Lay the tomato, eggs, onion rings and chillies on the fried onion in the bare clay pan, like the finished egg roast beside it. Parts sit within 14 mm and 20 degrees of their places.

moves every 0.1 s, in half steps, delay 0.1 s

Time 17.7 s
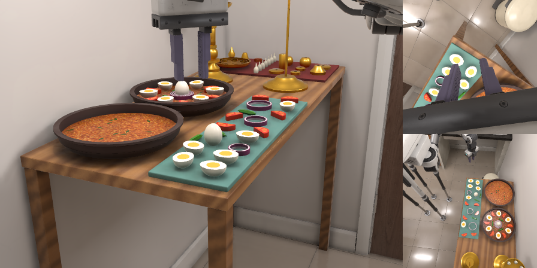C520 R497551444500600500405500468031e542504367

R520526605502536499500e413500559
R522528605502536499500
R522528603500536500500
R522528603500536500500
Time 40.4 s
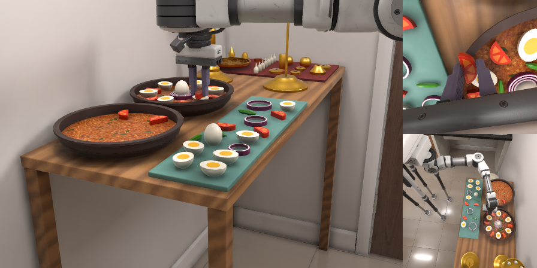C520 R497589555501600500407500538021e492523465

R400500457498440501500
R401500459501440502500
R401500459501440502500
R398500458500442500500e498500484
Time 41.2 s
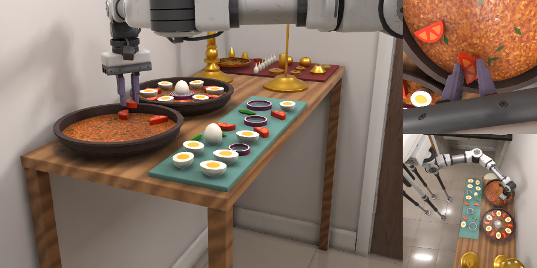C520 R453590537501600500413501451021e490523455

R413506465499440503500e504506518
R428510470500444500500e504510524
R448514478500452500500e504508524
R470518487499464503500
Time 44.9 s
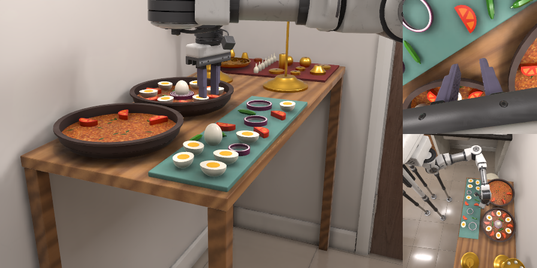C520 R508585540500600500427500432031e490519452

R609500521500514500500e507494557
R611502520500514500500e509498561
R608504517499514498500e514504563
R597506517499514498500
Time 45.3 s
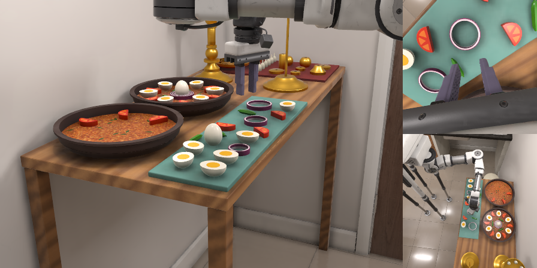C520 R532585544499600500420499440031e492519464

R583512513500514500500
R559512511502514499500
R538518506500514500500
R516512503500510500500
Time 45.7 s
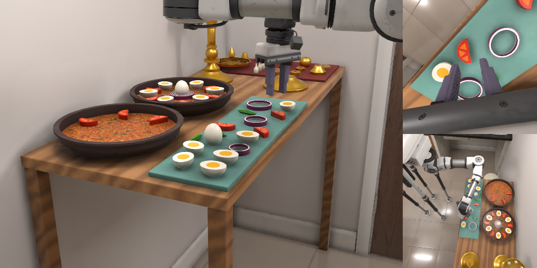C520 R550588547500600500414500448031e495521476

hold
R500500500
hold
R500504500
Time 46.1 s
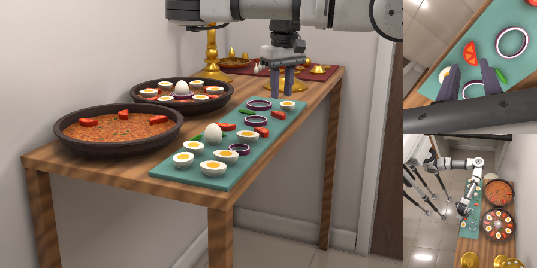C520 R552589548500600500412500452031e496522478

R500522500
R498542501
R498552501e500522500
R500550500e504520505
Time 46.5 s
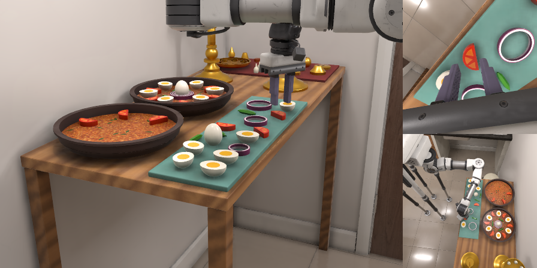C520 R552595548500600500412500452031e496524478

R500536500e504516505
R500524500e500510500
R500512500
hold
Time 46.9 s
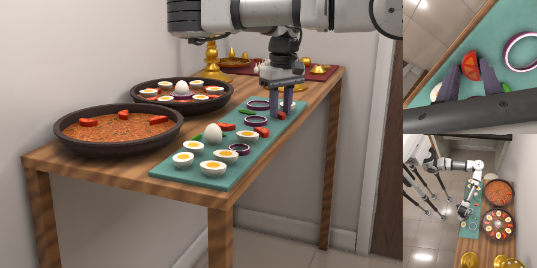C520 R552602548500600500412500452031e496528479

hold
R500498500500500500497
R500498500500500500496
hold
R500500500500500500497
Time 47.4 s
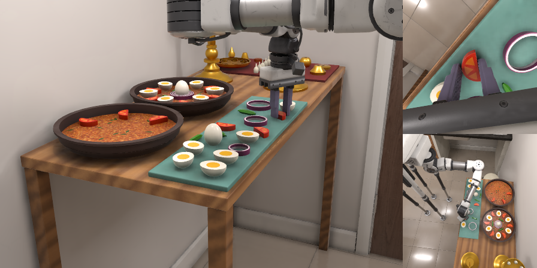C520 R552602548500600500412500452027e496528479

hold
hold
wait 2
R500500500500500500497
R500500500500500500496
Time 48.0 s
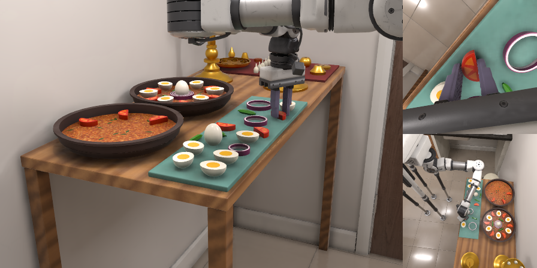C520 R552602548500600500412500452024e496528479

hold
hold
R497488499
R494474496
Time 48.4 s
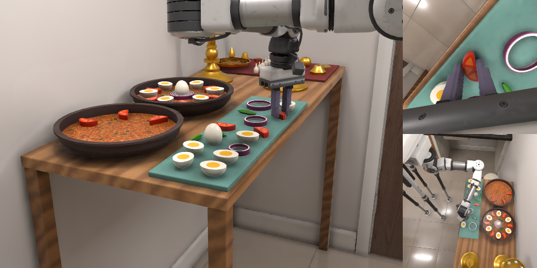C520 R552602548500600500412500452021e496528479

R481460490500504500500
R465452480500508500500
R439456464499510498500
R418466453500510500500
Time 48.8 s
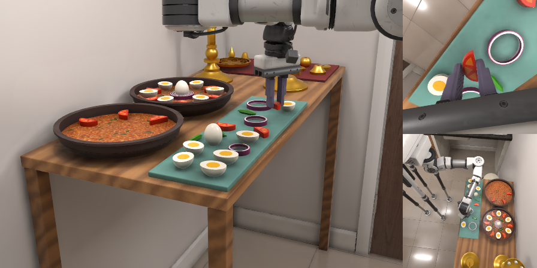C520 R546593545500600500410500456021e494524474

R407480446500510500500
R404490445498510501500e487478405
R402498444498510501500e494478405
R402500444500510500500e500488409
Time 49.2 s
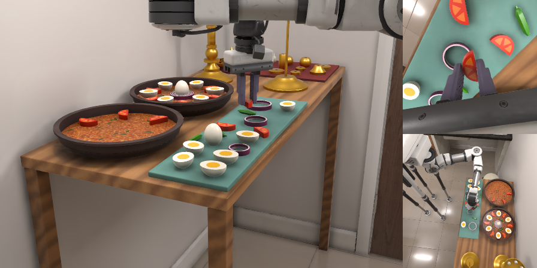C520 R526589533500600500407500462021e490520453

R402500446500510500500
R404498445498510501500
R405502442498510501500
R402500446500510500500e512496432
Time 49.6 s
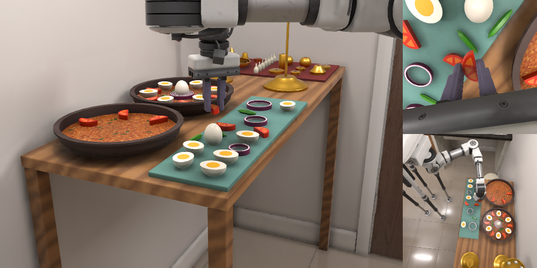C520 R506589521500600500405500470021e491519435

R402500446500510500500e513490442
R404500445500510500500e514494449
R403500443500510500500e514500450
R403498443500510500500e512502462
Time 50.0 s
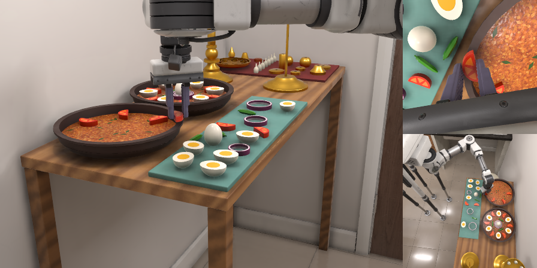C520 R485589509501600500403501477021e494518421

R406502444498512501500e510502473
R407502446499512503500e508502476
R415506452501510502500e505506485
R428510460500510500500e503506490
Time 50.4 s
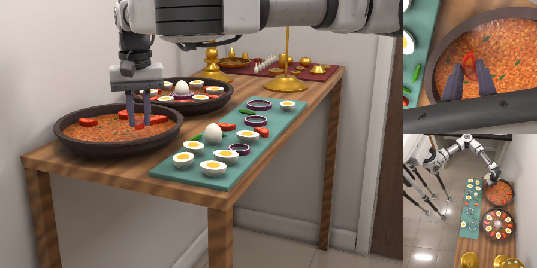C520 R462590496500600500401500486021e497519413

R452518472500510500500
R469516484501508502500
R488514491
R497504497498502501500
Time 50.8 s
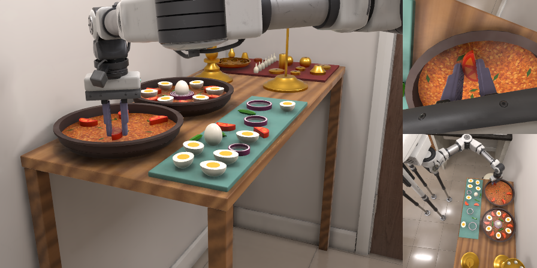C520 R455593492500600501400500491021e497521413

R500500500
hold
R500502500
R501516502
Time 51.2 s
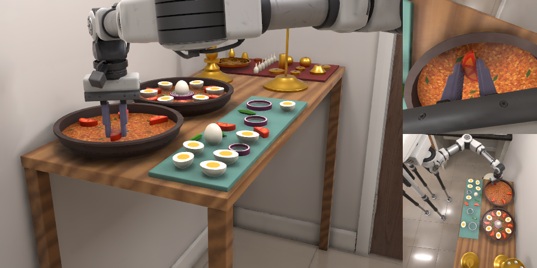C520 R455593492500600500400500492021e497521413

R501528502
R501526502
R498514501500500500510
hold
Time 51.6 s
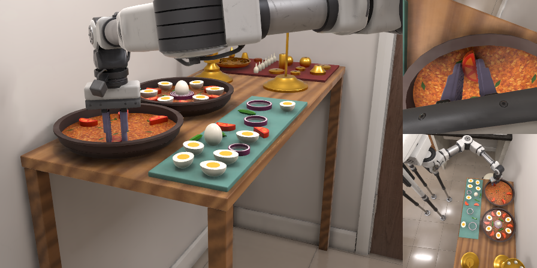C520 R455598492500600500400500492021e497524414

hold
hold
R500498500
R500482500
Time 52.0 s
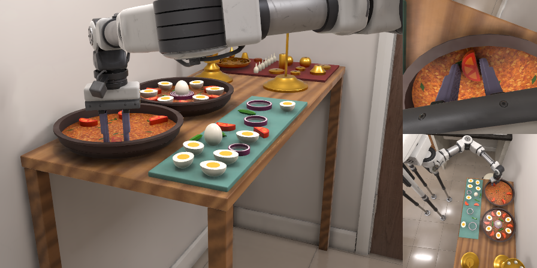C520 R455598492500600500400500492031e497524414

R504464501
R517450505501498502500e501472491
R533448509500494500500
R564460518500492500500
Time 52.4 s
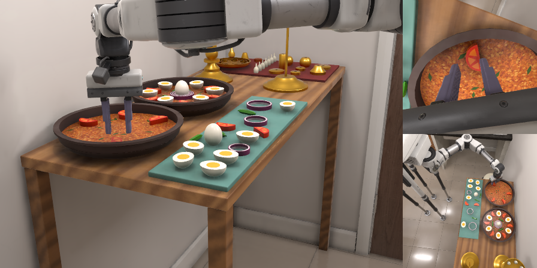C520 R457590493500600500400500491031e497521413

R590478525500492500500e505480490
R602492530500490500500e502488495
R604496531500490500500e500492500
R605498533500490500500e496496508
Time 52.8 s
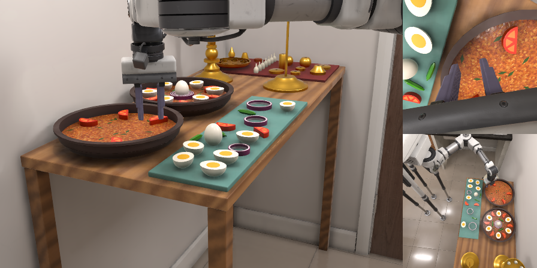C520 R476585498499600500401499484031e498516411

R604500531499490498500e492498520
R604502531501490497500e491498522
R604502531502490499500
R605502533500490500500
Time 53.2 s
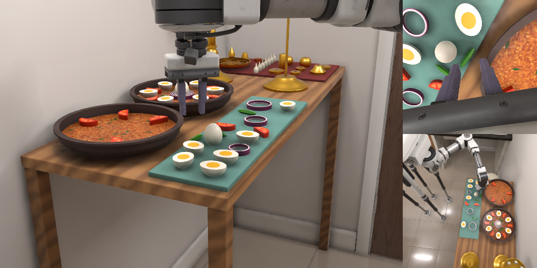C520 R501585506499600500403499476031e496515416

R605500533499490498500
R604502531499490498500e483502555
R602504530500490500500e484500563
R592506527500492500500e485506567
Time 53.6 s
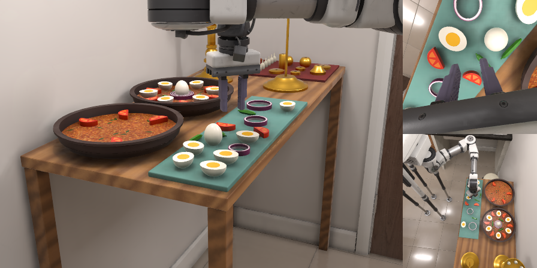C520 R521586511500600500405500469031e493516425

R578508523502492499500e492510560
R555516517501490497500
R533520509499490498500
R515510507
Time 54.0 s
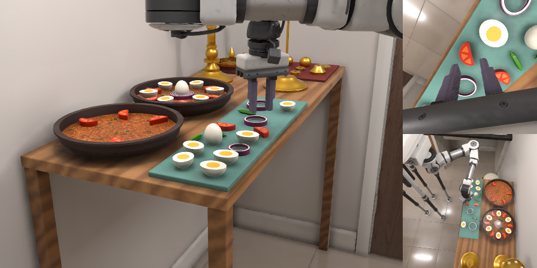C520 R536588516500600500407500463031e491518437

R507504502
hold
hold
R498522501
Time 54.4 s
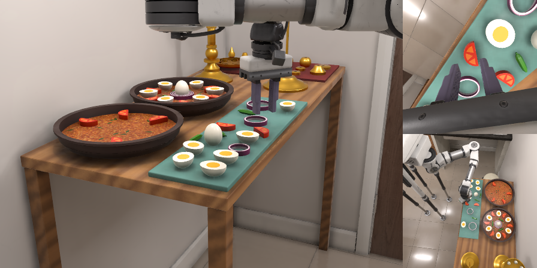C520 R537589516500600500408500462031e490519440

R498544501
R500554500
R500550500
R500536500
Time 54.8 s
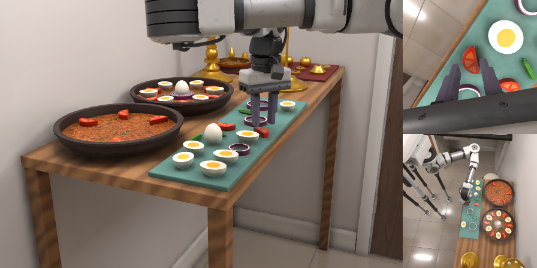C520 R537598516500600500408500462031e490523440

R500522500
R500510500
hold
hold
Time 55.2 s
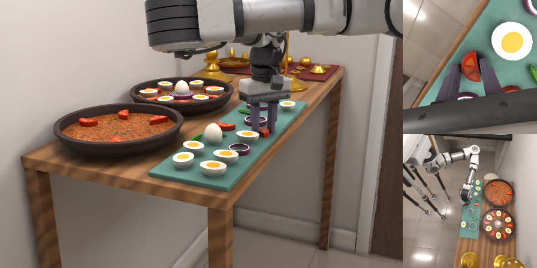C520 R537602516500600500408500462031e490527441

R500500500500502500497
R500500500500502500496
hold
hold
R500500500500498500497
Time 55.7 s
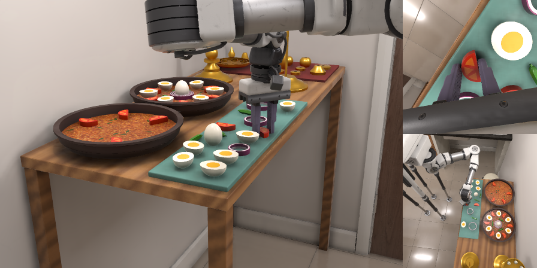C520 R537602516500600500407500463027e490527441

hold
hold
hold
R500500500500502500497
R500500500500502500496
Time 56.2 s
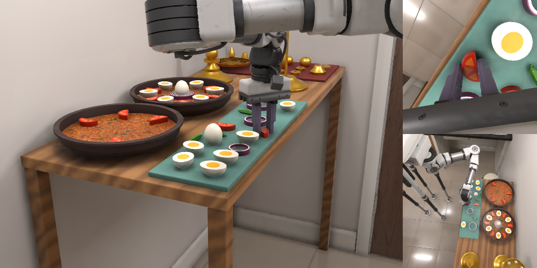C520 R537602516500600500408500462024e490527441

hold
hold
R498488501
R496474499500498500500e498478494
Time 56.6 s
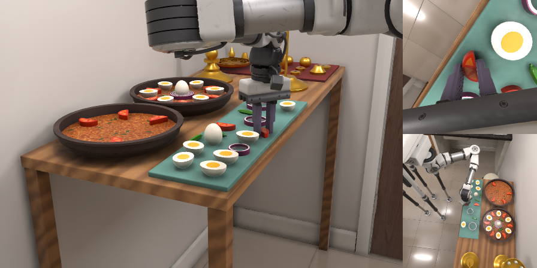C520 R537602516500600500407500463021e490527441

R490458497500490500500
R477444495500482500500
R452438491500478500500
R428444487500474500500
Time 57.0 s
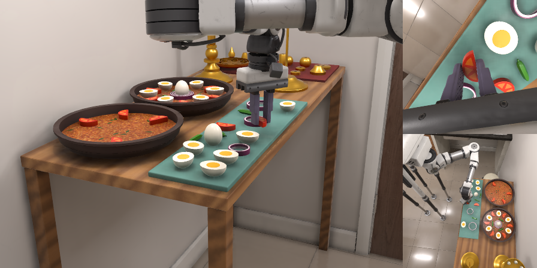C520 R534594516500600500410500456021e491522438

R410460485500474500500e510476445
R401476484500476500500e511482447
R398490483500476500500e511490454
R398498483500474500500e510498462
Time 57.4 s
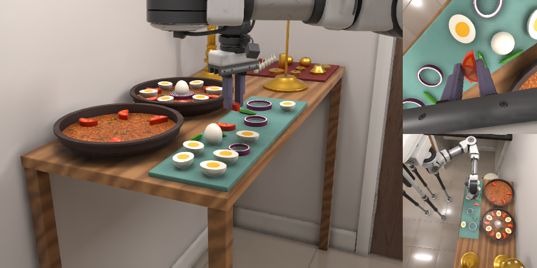C520 R514585512500600500421500439021e493516424

R397500484500474500500
R398500483500476500500
R398500483501476502500
R401504484501476502500
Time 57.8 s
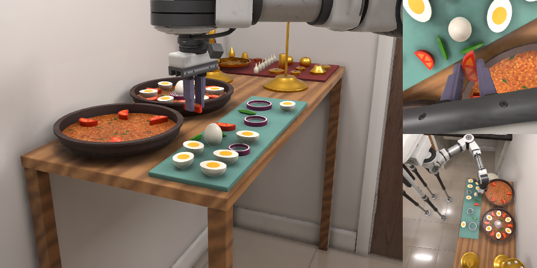C520 R494584509501600500432501426021e495517419

R421520486498474501500e500504500
R444536490498474501500
R469540496501476502500
R489534498501478502500
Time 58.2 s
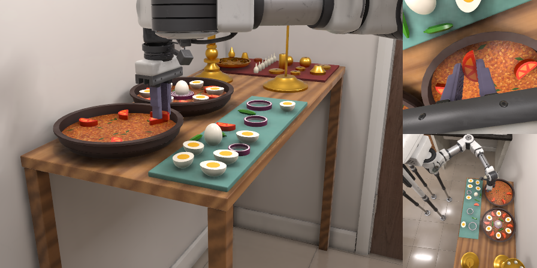C520 R477588506500600500448500415021e495519419

R497520499501486502500
hold
hold
R502500499500500500500
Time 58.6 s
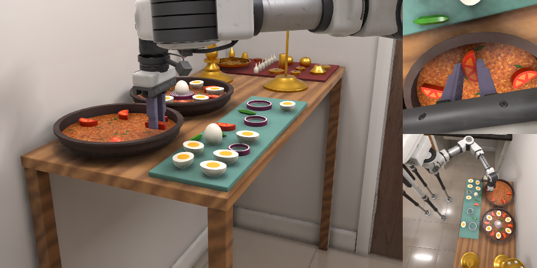C520 R475593506500600500457500410021e495522419

R502502499
R500516500
R500528500
R502526499
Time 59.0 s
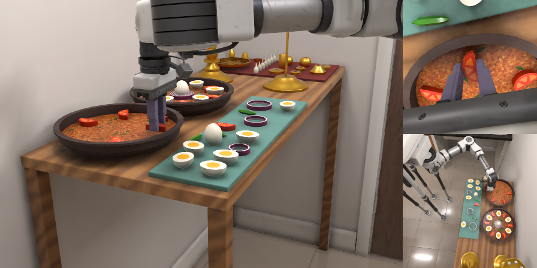C520 R476596506500600500457500410021e495524419

R502514499500500500510
hold
hold
hold
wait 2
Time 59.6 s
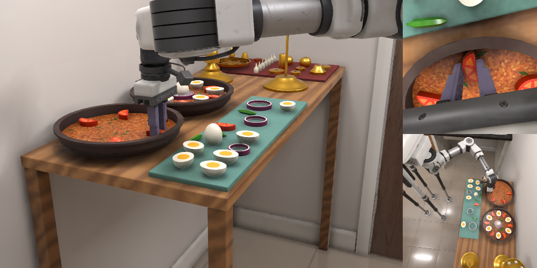C520 R476598506500600500457500410021e495525419

hold
hold
R500498500
R500486500
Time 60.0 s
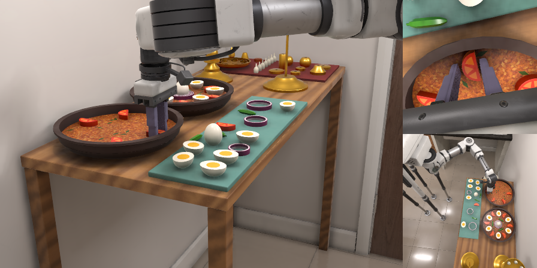C520 R476598506500600500457500410031e495525419

R503470501e498476501
R513456508
R529450515
R552460526
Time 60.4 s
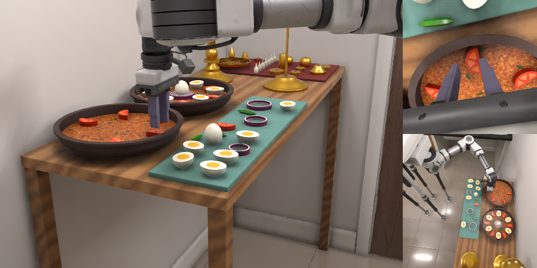C520 R478591507500600500457500410031e495521419

R573472538
R581484543e491490533
R583492543500502500500e490490544
R583500543e490500548
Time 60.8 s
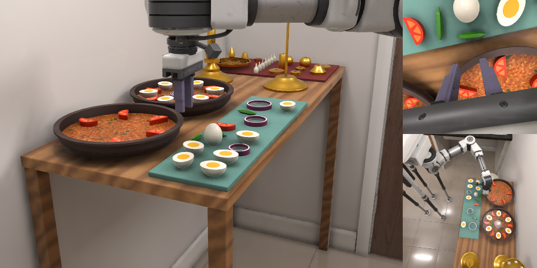C520 R493585515500600500457500410031e493518424

R581504543e490506548
R573508538e492504549
R562512531e494506542
R544514523e496506531
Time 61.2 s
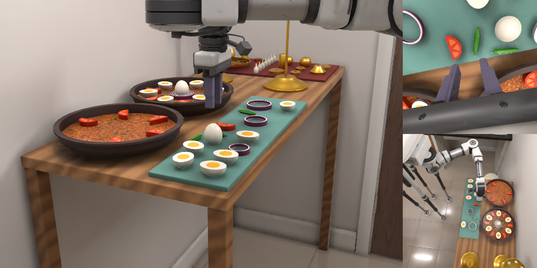C520 R509587523500600500456500410031e491518434

R528516513
R513512506
hold
hold
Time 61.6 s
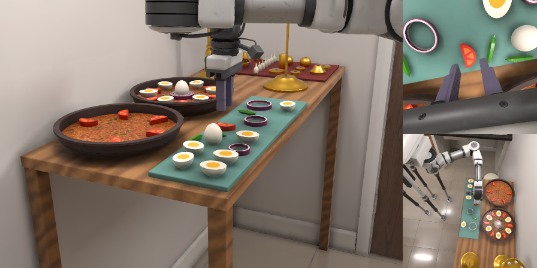C520 R515589526500600500456500410031e490519440

hold
R498520501
R499542503
R499552503
R500550500500498500500
